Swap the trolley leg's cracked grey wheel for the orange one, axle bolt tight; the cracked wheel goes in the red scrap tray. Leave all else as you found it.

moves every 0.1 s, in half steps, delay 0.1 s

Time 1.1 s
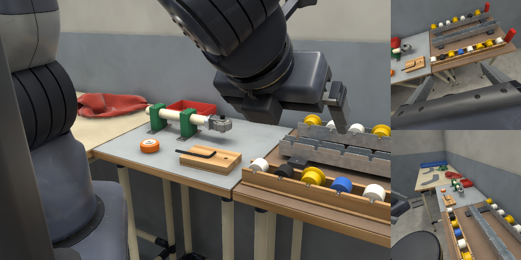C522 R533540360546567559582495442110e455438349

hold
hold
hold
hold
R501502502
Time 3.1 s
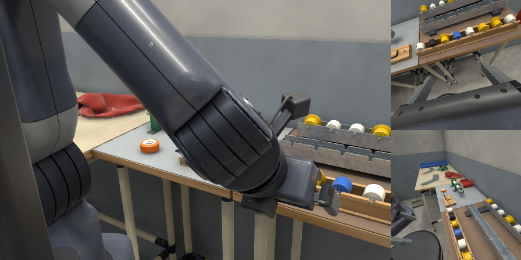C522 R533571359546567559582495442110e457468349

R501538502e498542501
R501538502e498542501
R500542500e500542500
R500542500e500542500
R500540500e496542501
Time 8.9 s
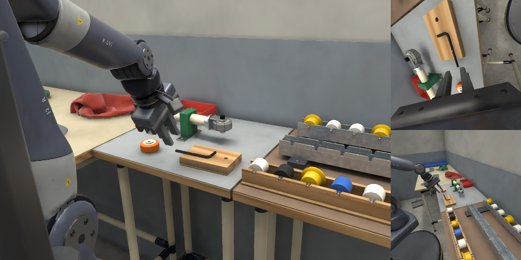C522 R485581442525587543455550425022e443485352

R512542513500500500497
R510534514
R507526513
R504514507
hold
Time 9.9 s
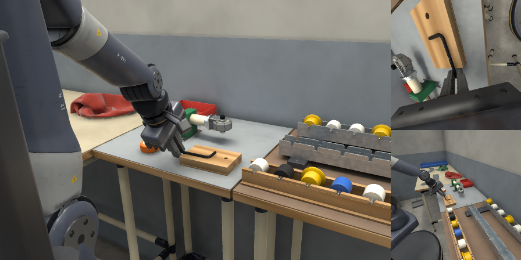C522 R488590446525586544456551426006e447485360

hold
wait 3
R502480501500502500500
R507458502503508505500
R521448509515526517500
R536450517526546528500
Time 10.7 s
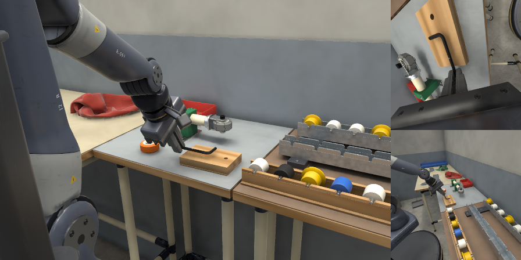C522 R489584446525586544451551429005e446485357

R548454527534562541500
R558458530540572551500
R562462531542574557500
R562462531541572562500
R560464532538570564500
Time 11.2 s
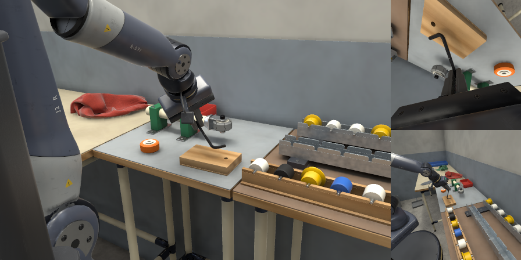C522 R503573453519578559405531491005e449485360

R560466532536568567500
R560470530537566571500
R562472529536564573500
R560474530533560576500
R560476530531558579500
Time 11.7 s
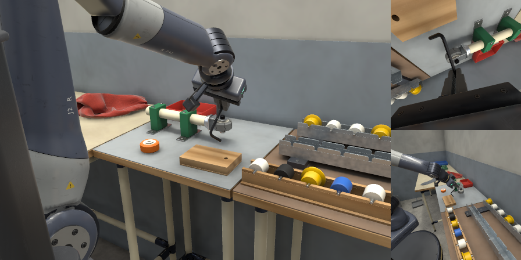C522 R518565460513567573416469544005e456486366

R557480528529554579500
R557482528529550577500
R548490525524540568500
R536502517516530554500
R521516509509518535500
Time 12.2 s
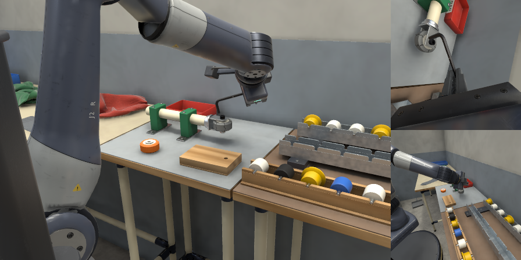C522 R533560468507553584484417554005e469490373

R509522504506508515500
R502516501
R500506500500502500500
hold
hold
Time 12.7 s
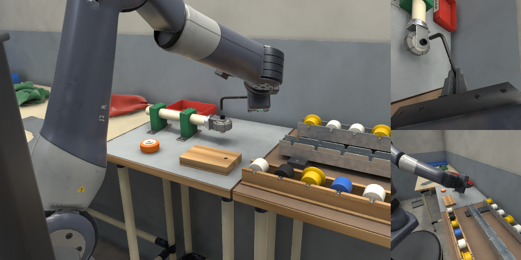C522 R536564469506550586503413550005e474492376

hold
hold
R498498499
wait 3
R503506497500498500500
R505512497
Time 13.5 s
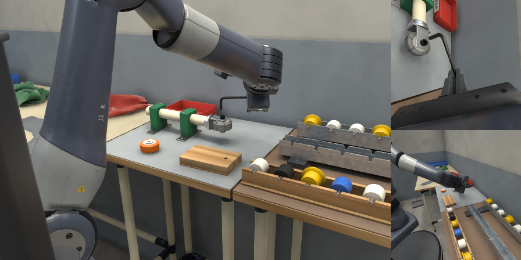C522 R536564469506550586503414550005e473492376

R503514497502498501500
R501514498
hold
hold
hold
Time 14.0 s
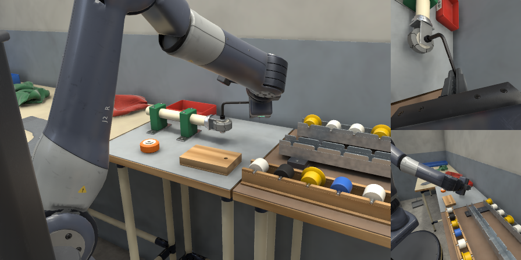C522 R537567469505549587503413549005e476493377

R498500501
R498502501
hold
R498502499
R498502501
hold
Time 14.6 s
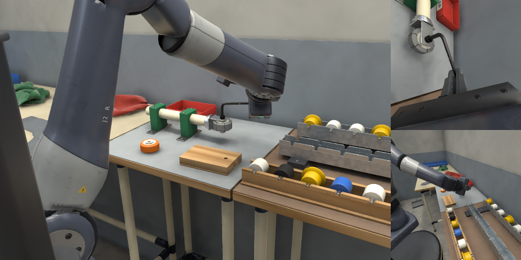C522 R537568469505549587503413549005e476493377

R499502502500496500500
R497502505500492500500
R499502502
R498502501499498498500
R499502496499504498500
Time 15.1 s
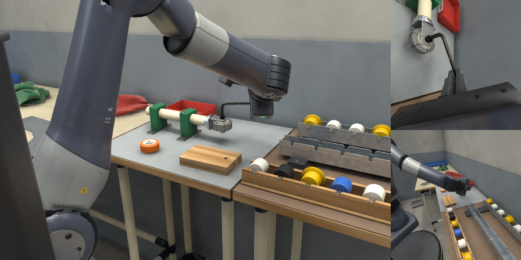C522 R537568469501549587502413549005e477494378

R500502494499508498500
R500502494499508498500
R498502494498508499500
hold
R498498499
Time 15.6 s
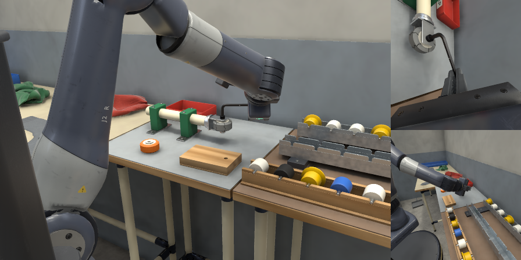C522 R537569468508550586504413550005e475493377

R499500502502496499500
R499500504502492499500
R499500502
hold
hold
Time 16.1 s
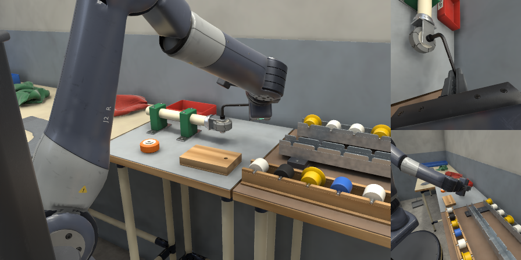C522 R537569469505549587502413549005e476494377

R499500502498494501500
R498500507498490501500
R499500511501486502500
R497498513502482499500
R496498516502478499500
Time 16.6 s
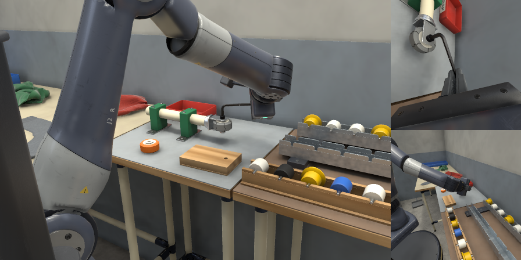C522 R537569470497550587499413550005e478495378

R495500520500476500500
R494500522500474500500
R492500525502472499500
R491500527502468499500
R487500530502464499500
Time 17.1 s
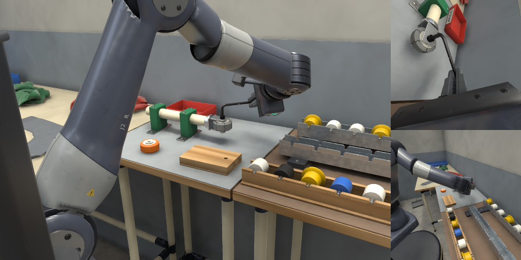C522 R536569475477550584487413548005e486500383

R485498529502464499500
R486498524502468499500
R488500518502476499500
R491500513502486499500
R495498505500494500500
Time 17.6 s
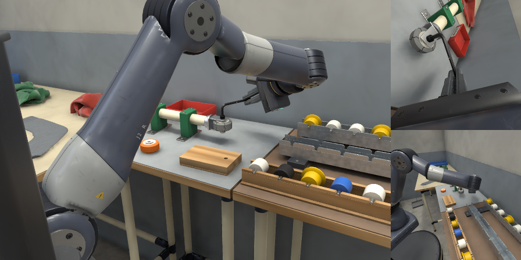C522 R533569480453549573474413542005e496510392

R497498503
hold
hold
R501498498502504501500
R503500497501508504500
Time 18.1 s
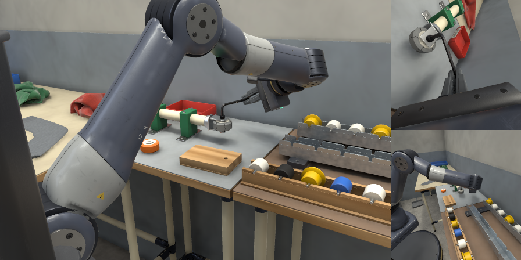C522 R532569481453550573473413542005e496510392

R503498497501508504500
R501494498
R500490500
R498486501499500498500
R493474498500498494500
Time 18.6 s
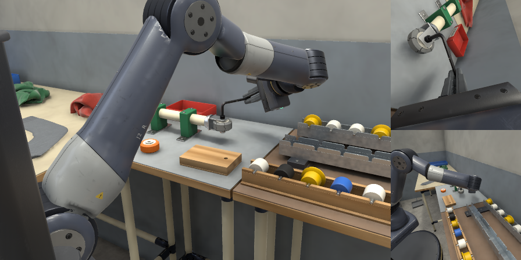C522 R533568480455548575477412542005e495509391

R487462491504494484500
R472460479509486463500
R456466468511478439500
R442470460510468419500
R434476453507460409500
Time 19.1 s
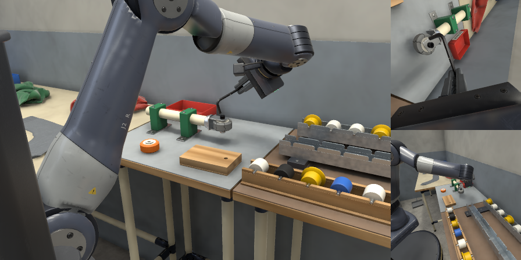C522 R524558474467560572436429529005e480497383

R433486449505454408500
R435496449499450409500
R435508449493446413500
R435518449488444414500
R434530447482442418500
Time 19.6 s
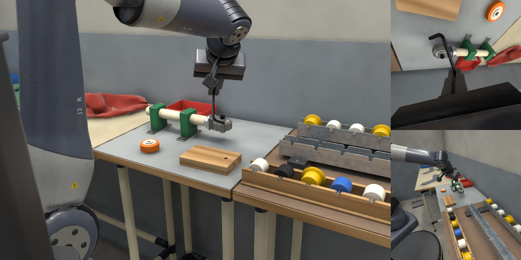C522 R508558462492577563400496492005e459487369

R435538449475440422500
R437548448470438425500
R440556452468440432500
R449562458471448444500
R463564468475460459500
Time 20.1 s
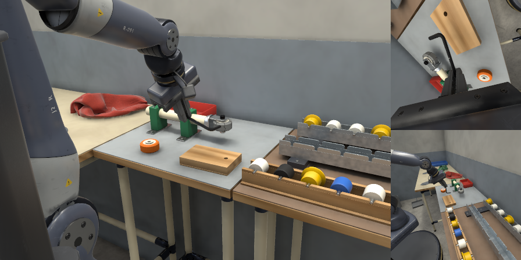C522 R490572448522587544442548434005e444485353

R478554481484478477500
R492540492494492491500
R499522498498498499500
hold
hold
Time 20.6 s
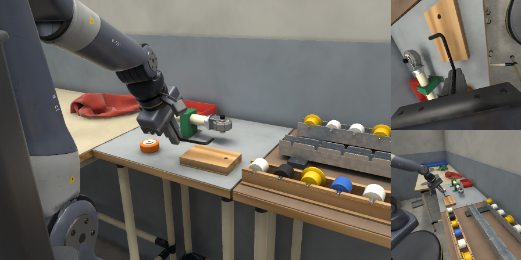C522 R487582446527588540455548425005e445485356

hold
R500500500
R500502500
R500518500
R502532501502500499500
R502538501
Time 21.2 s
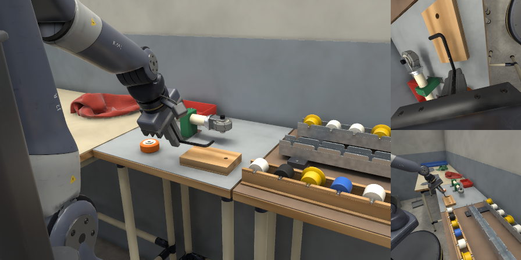C522 R487584446527588540455548425005e445485357

R500532500
R499518498
R499506498500502500517
hold
hold
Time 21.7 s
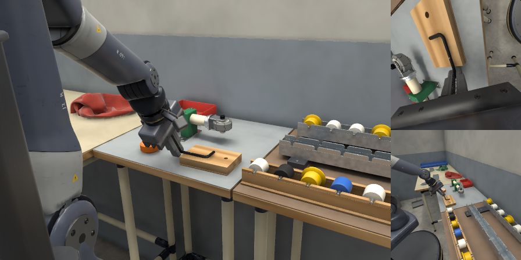C522 R487590446527587541454549426010e447485361

hold
hold
hold
R496478493
R493460487501502502500
R495454489504520509500
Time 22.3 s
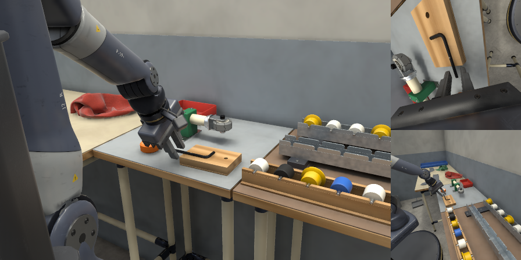C522 R487588446528587541454549426022e446485359

R503460497508542521500
R515470509511564532500
R523482517515582542503
R526486522516594543500
R526484522516598543500
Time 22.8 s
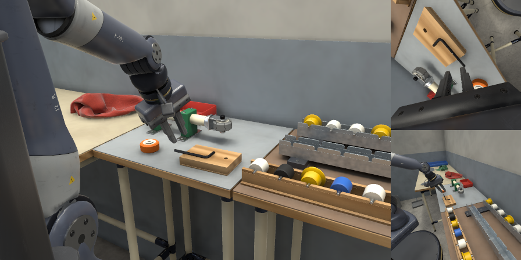C522 R489578446524590536413536468025e446485358

R526486520515598540500
R526486520513600540500
R524484521512600538500
R526484520509602535500
R526484520509602533500
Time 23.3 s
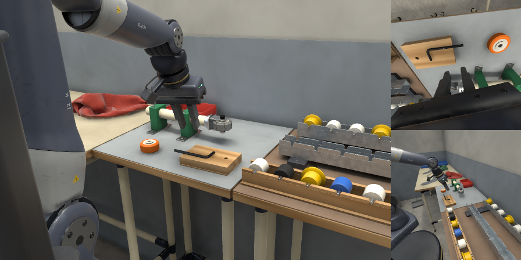C522 R495575451518594528412503548025e450486366

R526486522508602531503
R526484520506604530500
R526484520505606528500
R524484521504604524500
R524484521502606524500
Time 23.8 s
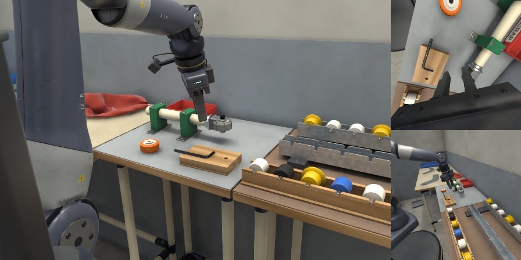C522 R503570458512598518502482598028e457489377

R526484520502606522500
R526484520501606518500
R526484520498608517500
R526484520496608516503
R526484520495608514500
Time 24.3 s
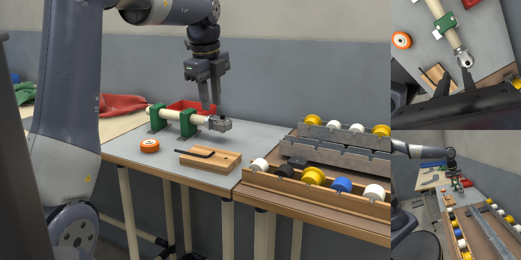C522 R509566463507599509580489560028e463492386

R524486521494604510500
R523498517494594508500
R518514514493578506500
R510526508497550503500
R503530503500520500500
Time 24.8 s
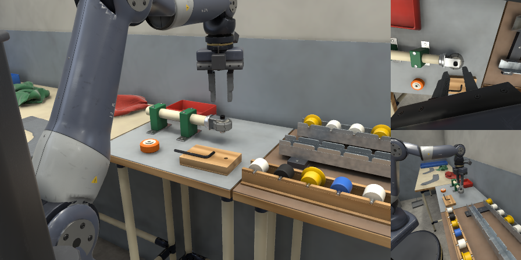C522 R516565468501600500597499475031e470499396

R499520498500504500500
hold
hold
hold
R498514501502500499497
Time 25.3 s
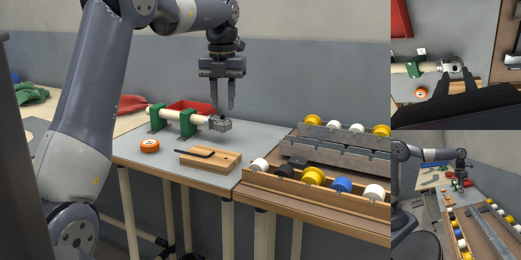C522 R516570468500600499594500466031e471500397

R496528501502500499490
R496532501
R498524499
R499514498
hold
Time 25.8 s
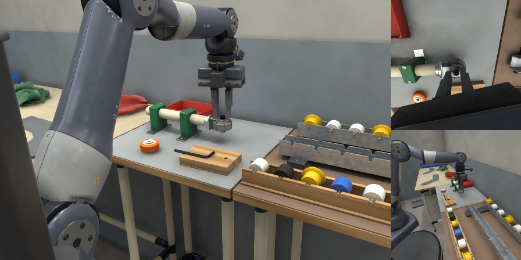C522 R516576468500600500594500466021e471500398

hold
hold
R499498498
R499498498500500500479
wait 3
R499500498500496500500
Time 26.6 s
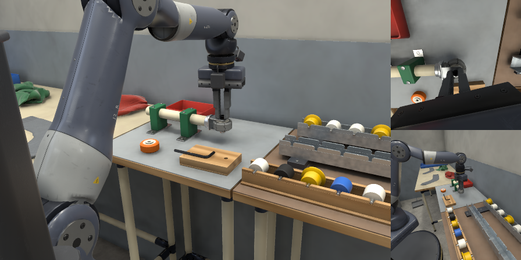C522 R516576468500600500594500466013e472500398

R499500498500470500500
R499500498500440500500
R499500498500412500500
R500500500500392500500
R500500500500384500500
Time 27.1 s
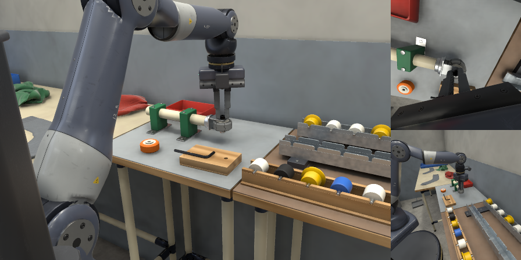C522 R516576468501600500599499516012e471500398

R500498500500380500500
R499498498501380502500
R499498498501380502500
R499498498500382500500
R499498498500382500500
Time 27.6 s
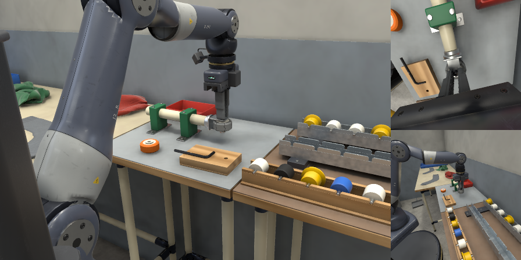C522 R516576468500600501540499592012e472500398

R499498498500380500500
R498498499500380500500
R498498499500380500500
R499498498500380500500
R499498498500380500500
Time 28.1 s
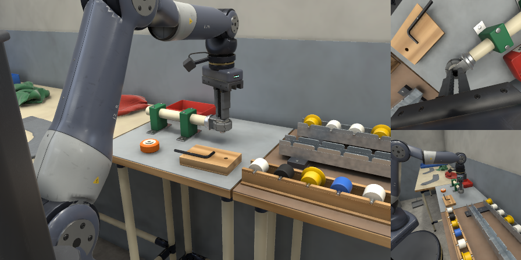C522 R516576468500600501428499569012e471500398

R499498498500380500500
R499498498500380500500
R499498498500382500500
R499498498500382500500
R499500498500382500500
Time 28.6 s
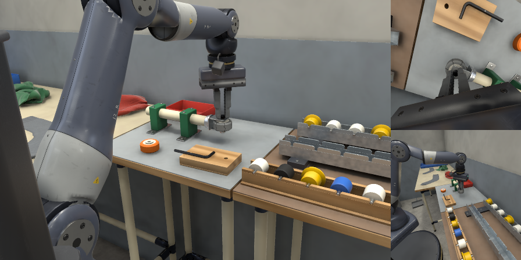C522 R516576468500600501406500466012e472500398

R499500498500380500500
R499500498500380500500
R499498498500382500500
R499498498500382500500
R499498498500382500500
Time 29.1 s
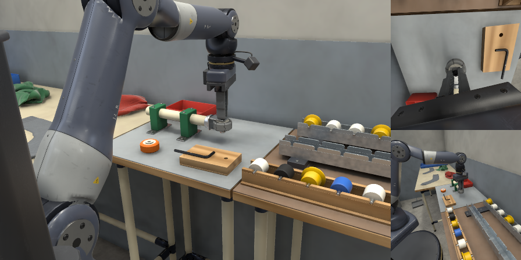C522 R516576468500600500477500403012e472500398

R499498498500384500500
R499498498500400500500
R499498498500422500500
R499498498500456500500
hold
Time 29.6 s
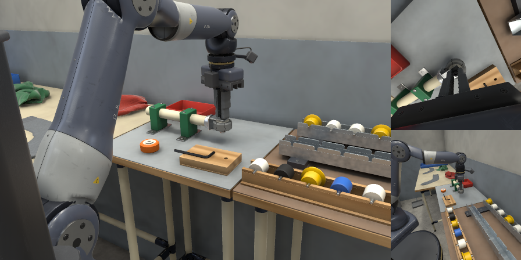C522 R516576468500600500566500425012e472500398

R499500498500498500500
hold
R499500498500500500510
R499500498500500500508
hold
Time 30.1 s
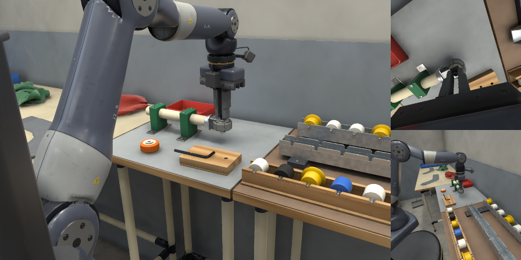C522 R516576468500600500571500430016e472500398

R500498500
R500498500500506500500
R500498500500530500500
R499498498500558500500
R499498498500588500500
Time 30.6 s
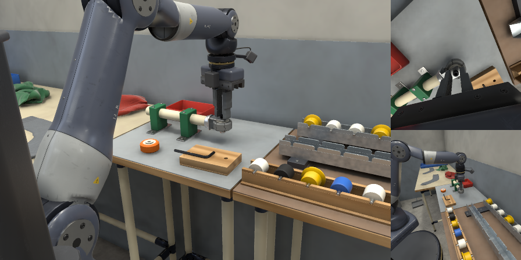C522 R516576468500600500554500416020e472500398

R499500498500610500500
R500500500500618500500
R499500498500618500500
R499498498500618500500
R498498499500618500500
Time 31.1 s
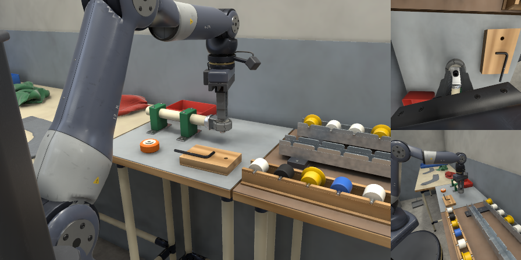C522 R516576468500600501453500412020e472500398

R498498501500620500500
R500498500500620500500
R500498500500620500500
R499500498500620500500
R499500498500618500500
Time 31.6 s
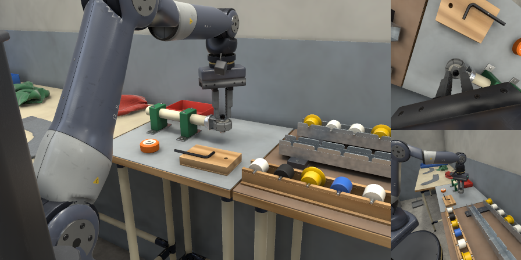C522 R516576468500600501400500492020e472500398

R499498498500618500500
R499498498500618500500
R499498498500620500500
R500500500500620500500
R500500500500618500500
